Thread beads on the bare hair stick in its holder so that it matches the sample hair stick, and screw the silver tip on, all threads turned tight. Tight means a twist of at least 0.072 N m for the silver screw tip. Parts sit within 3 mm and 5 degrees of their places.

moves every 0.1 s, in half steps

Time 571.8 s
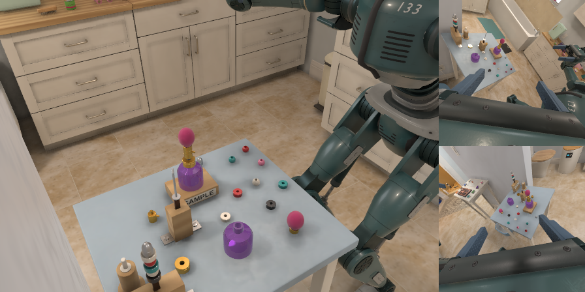C536 R524555463479555419406512532110e515578556 L577549376425551541526467591110e653588342

hold
B500502494
B502506480
B503512462
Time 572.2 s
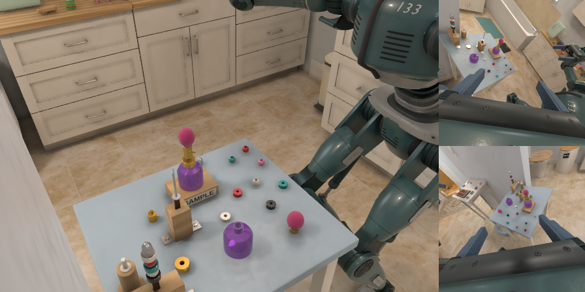C536 R524555465476555420407512536110e517578558 L574549376426551544530467590110e650588340

B505516447
B506519439
B506519438
B505517446
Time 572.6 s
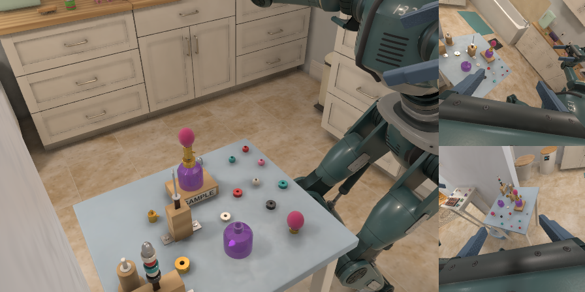C536 R525555473462555425415512552110e534578566 L559549376435551556545467583110e628587329

B503512461
B501506480
hold
hold
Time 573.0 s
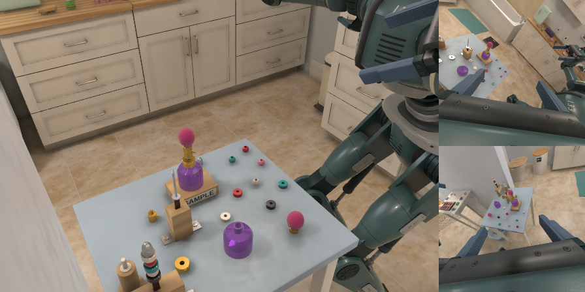C536 R526555475458555427418512556110e542578568 L554549377438551559549467580110e618587325

hold
hold
hold
L498510496500500500460
L493522489500498498460
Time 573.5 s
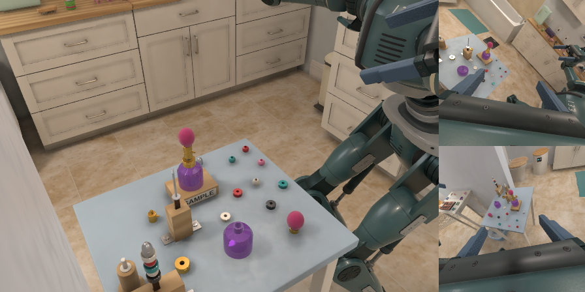C536 R526555475458555427418512556110e541578568 L554550377438551559549467581110e618588325

L483542480498496496460
L476562471493492493500
L470582465490484487500
L465594464488478483460
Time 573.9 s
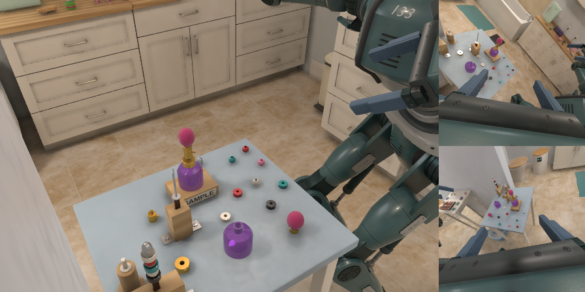C536 R526555475458555427418512556110e541578568 L550562371437557553542468585092e618597328

L458600471485474480460
L453602482483474478463
L449600498481474478500
L451592510483474480500
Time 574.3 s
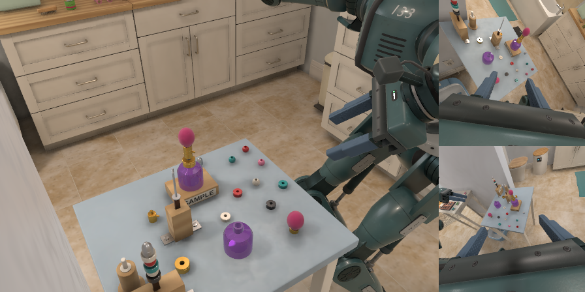C536 R526555475458555427418512556110e541578568 L540583368439571534521473594056e621599329

L462568515486478486500
L476542515491486491500
L484528516495490493500
L486528516495492495500
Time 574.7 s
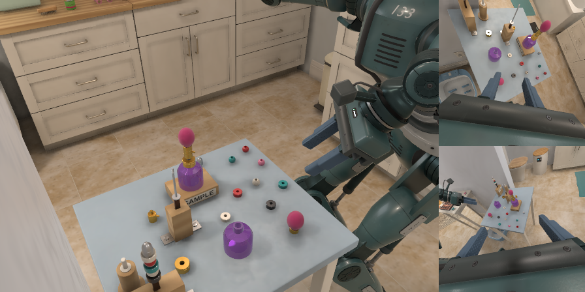C536 R526555475458555427418512556110e541578568 L534595371442579521508479597046e622589326

L484528518495492495500
L484528516495492495500e494428487
L488528514495490493500e477466493
L488530516495490493500e458518499
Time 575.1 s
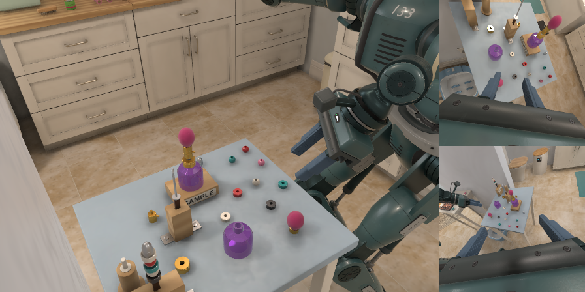C536 R526555475458555427418512556110e541578568 L531601374445582514500483598046e619578324

L488530518495492493500e444544507
L490530519495492493500
L490530519493492493500
L489536522493490493500
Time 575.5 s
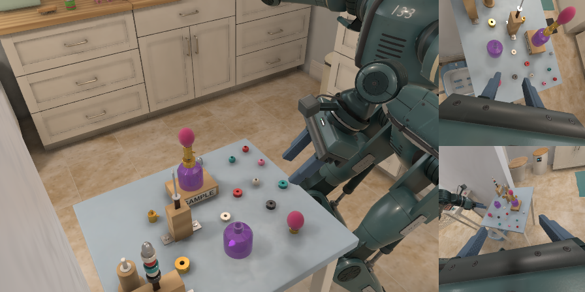C536 R526555475458555427418512556110e541578568 L528607378448585508493487599046e608588326

L486556532490484487500
L487576542488480483500
L489576544488480485500
L492564535491484489500
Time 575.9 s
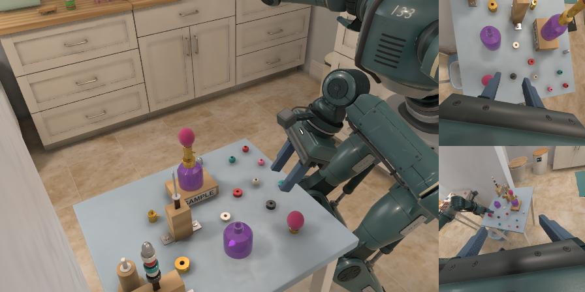C536 R526555475458555427418512556110e541578568 L526621385457590495479496598046e592601334

L497546525493490493500
L500530514495496495500e483508510
L501514506e494496501
hold
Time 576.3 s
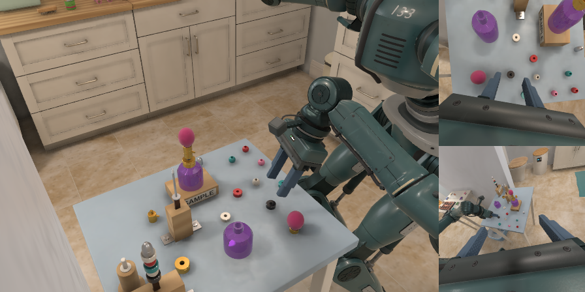C536 R526555475458555427418512556110e541578568 L525628389461591489475500597046e587605337

hold
hold
hold
L498504500500500500491
L498510500
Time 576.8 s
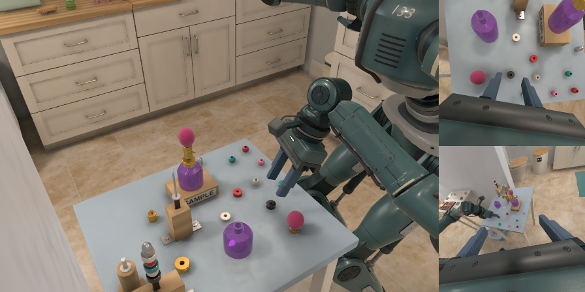C536 R526555475458555427418512556110e541578568 L525629389461591490475500597038e587605337

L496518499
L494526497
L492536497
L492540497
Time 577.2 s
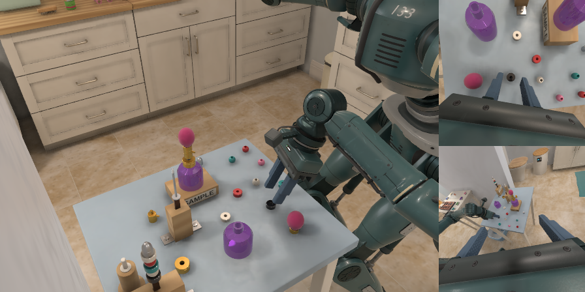C536 R526555475458555427418512556110e541578568 L524635388461591490475500597037e589606338

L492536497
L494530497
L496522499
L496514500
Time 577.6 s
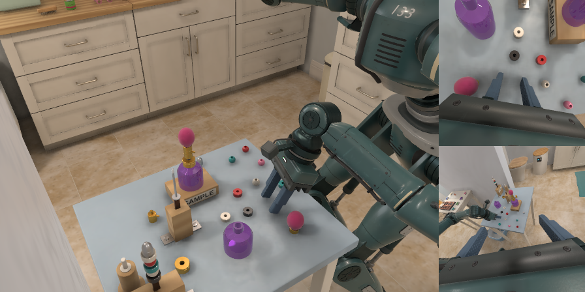C536 R526555475458555427418512556110e541578568 L522641388461591490475500597037e591608338

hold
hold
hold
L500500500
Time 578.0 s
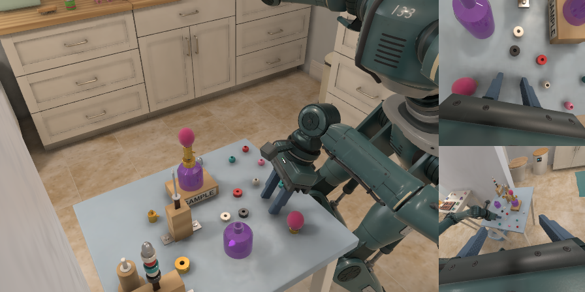C536 R526555475458555427418512556110e541578568 L522641388461591490475500597037e591608338

L498496500
L496490500500502500500
L488480501500510500500
L480472498500518500500
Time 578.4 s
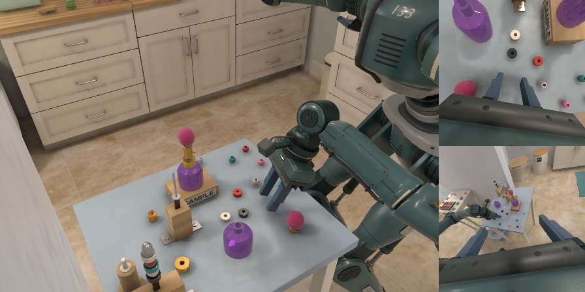C536 R526555475458555427418512556110e541578568 L520639388460591492480500598037e590607338

L467474490500526500500
L457488479500530500500
L455504475500530500500
L461522481500528500500
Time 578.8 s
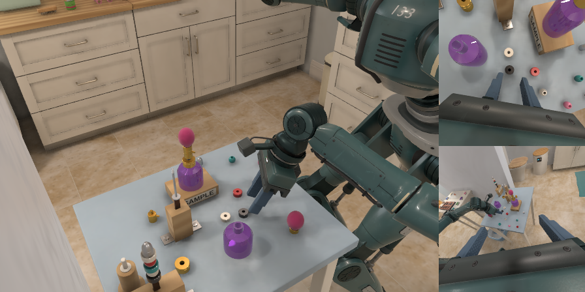C536 R526555475458555427418512556110e541578568 L512637384459591500500500600037e589604336

L472528489500520500500
L483526496500512500500
L492516501500506502500
hold
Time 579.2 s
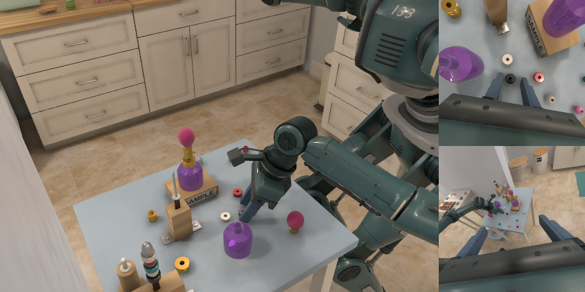C536 R526555475458555427418512556110e541578568 L508642384459591503509500600037e589605337

L500500500500500500500
hold
hold
L498500498
L494500499
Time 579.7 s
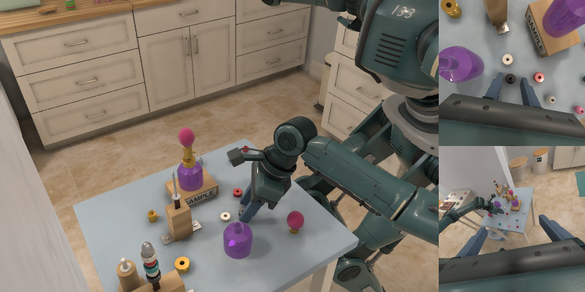C536 R526555475458555427418512556110e541578568 L508641383459591503509500600037e589605337

L492500497
L494500497
hold
hold
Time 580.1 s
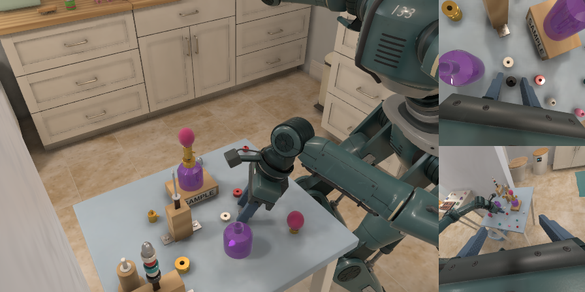C536 R526555475458555427418512556110e541578568 L507641383459591503509500600037e588605337

hold
L500500498500500500477
hold
L500500500
hold
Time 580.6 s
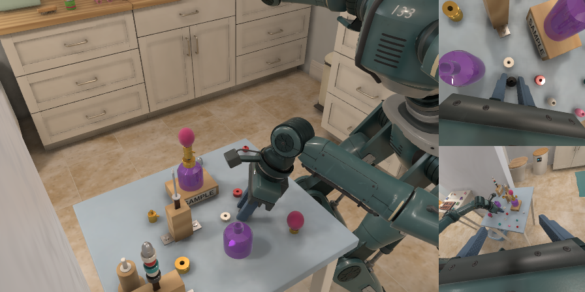C536 R526555475458555427418512556110e541578568 L507641383459591503508500600022e588605337

hold
hold
L498494500500500500492
L496484500
L490468499500498500500
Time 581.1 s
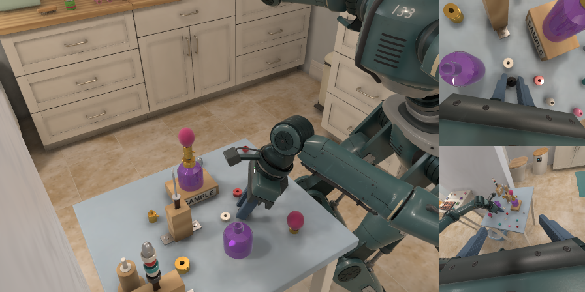C536 R526555475458555427418512556110e541578568 L507640383459591503508500600021e588604337

L482450498500496500500
L469430494500492500500
L458416487500486500500
L451410482500484500500
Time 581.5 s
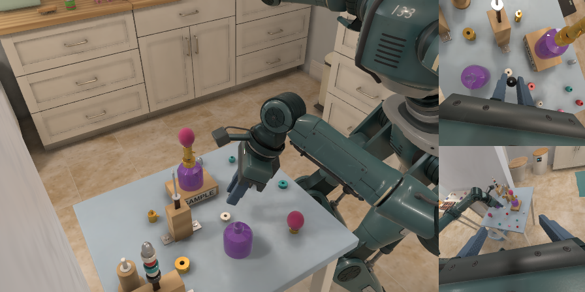C536 R526555475458555427418512556110e541578568 L501626381459591501503500600021e580601339

L447410478500484500500
L444412475500484500500
L444414473500482500500
L448422474500484500500
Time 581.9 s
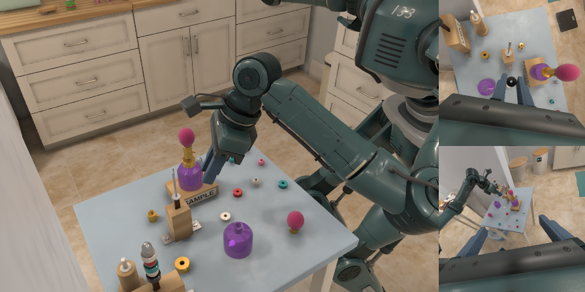C536 R526555475458555427418512556110e541578568 L489607376460591496490500600021e568592344

L453434478500488500500
L462452483498492500500
L472468487498494502500
L485484494
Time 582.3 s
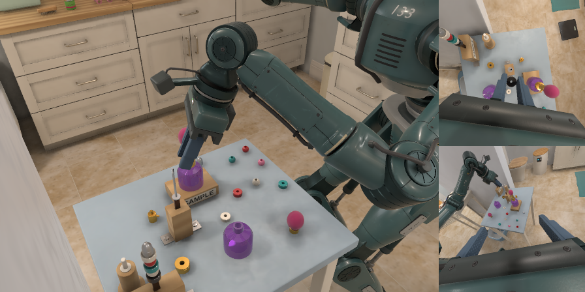C536 R526555475458555427418512556110e541578568 L481596372460591493483500599021e560585348

L494494499
L498498500500500500500
L500500500
hold
hold
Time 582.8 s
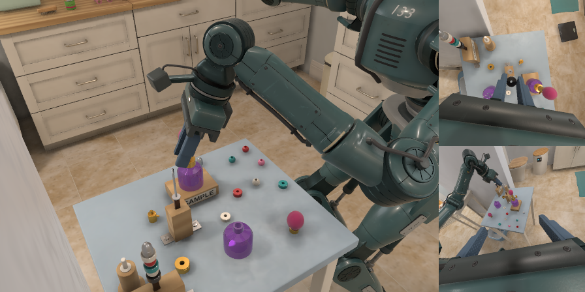C536 R526555475458555427418512556110e541578568 L480596372460591493483500599021e560584348

L498500498
L494502499
L492502497
L492504497
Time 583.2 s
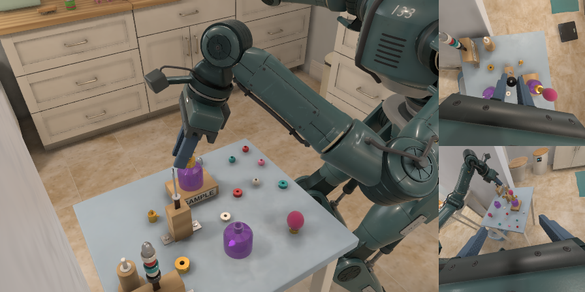C536 R526555475458555427418512556110e541578568 L479596372460591493483500599021e559584349

L490502497
L490502497
L490502497
L492504499
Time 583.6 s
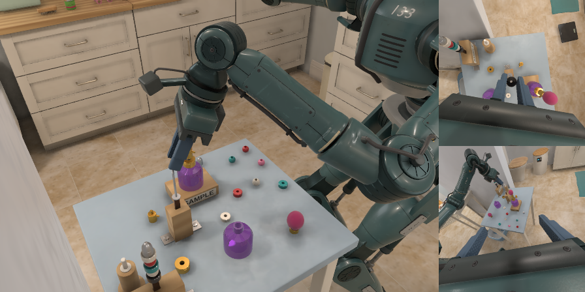C536 R526555475458555427418512556110e541578568 L477596371460591493483500599021e559584350

L492504499
L490502497
L492504497
L496506499
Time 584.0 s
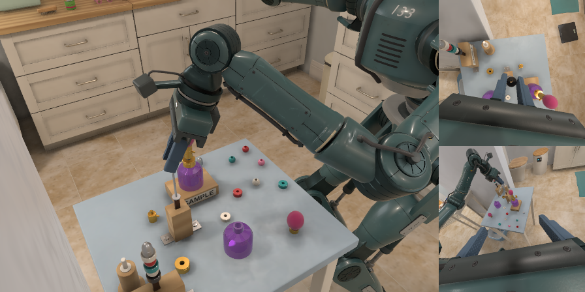C536 R526555475458555427418512556110e541578568 L475597371460591493483500599021e558583350

L500508500
L500508500
L500508500
hold
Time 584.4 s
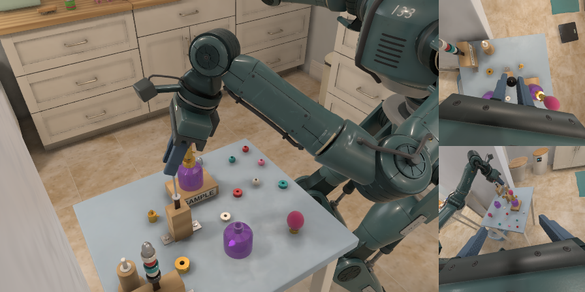C536 R526555475458555427418512556110e541578568 L475599371460591493483500599021e558584350

hold
hold
L500504500
L500512500
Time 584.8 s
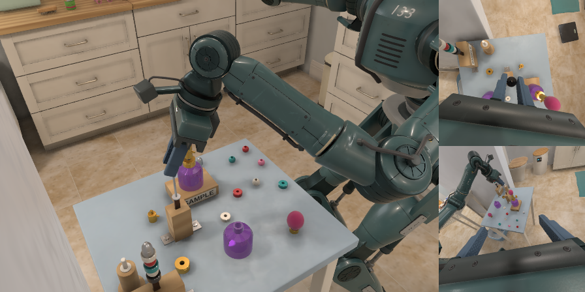C536 R526555475458555427418512556110e541578568 L475600371460591493483500599021e558584350

L500524500
L500532500
L500542500
L500550500
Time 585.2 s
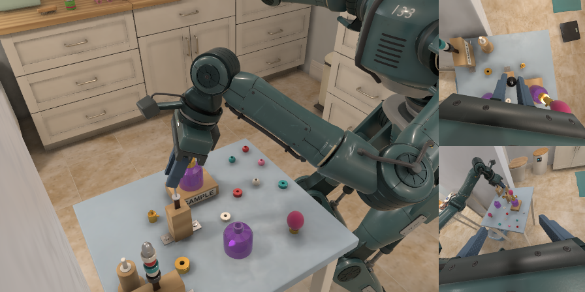C536 R526555475458555427418512556110e541578568 L475607371460591493483500599021e560588350

L500548500
L500540500
L500526500
L500516500
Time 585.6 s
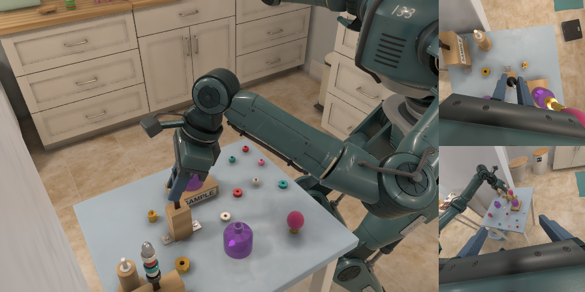C536 R526555475458555427418512556110e541578568 L475615371460591493483500599021e562592349

hold
hold
hold
L500498500500500500516
hold
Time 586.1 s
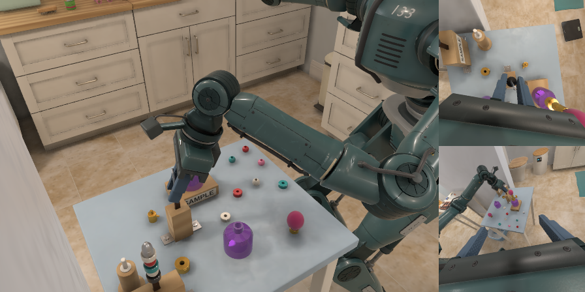C536 R526555475458555427418512556110e541578568 L475615371460591493483500599023e562592349

L500494500
L502492500
L508494501
L521498504
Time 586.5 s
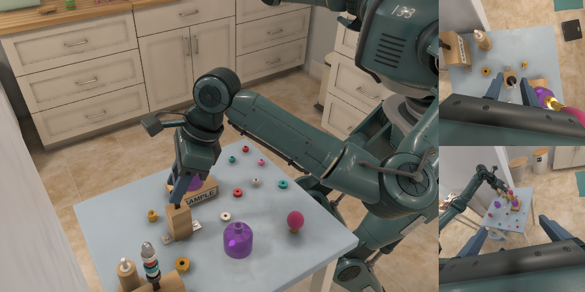C536 R526555475458555427418512556110e541578568 L475614371460591493483500599037e562592349

L539502509
L557506517
L572510527
L582514540500500500500
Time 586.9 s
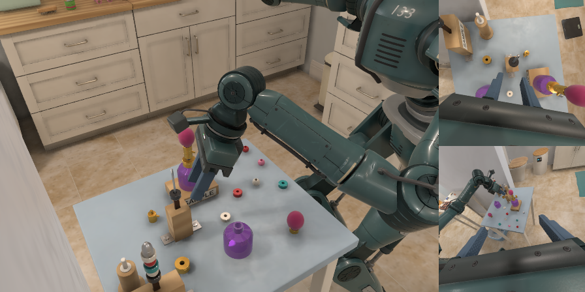C536 R526555475458555427418512556110e541578568 L487615375459591493483500599037e568594344

L583518552500500502500
L578522561
L573524568
L569526572500500500500e506532513
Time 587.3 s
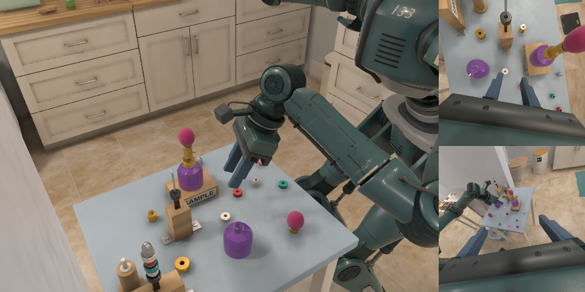C536 R526555475458555427418512556110e541578568 L504619387458591493483500599037e575599341

L564528575e497522512
L557530574e489506511
L544534563500500502500e487494508
L532536550e489500507
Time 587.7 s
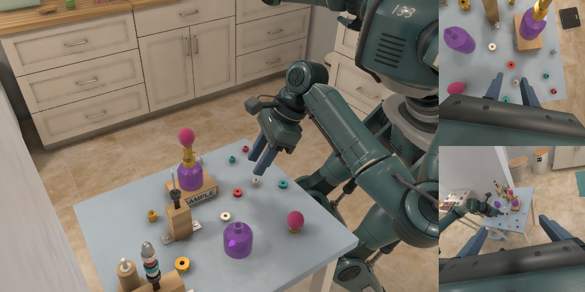C536 R526555475458555427418512556110e541578568 L516626401458590493483500599037e573601344

L518532530
L506524515
hold
hold
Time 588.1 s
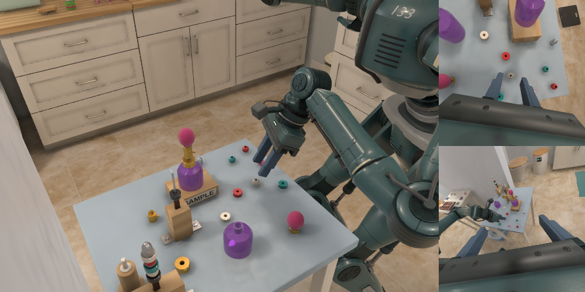C536 R526555475458555427418512556110e541578568 L518631406457590493483500599037e573603345

L500500500
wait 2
L498506500
L496512499
L494522499
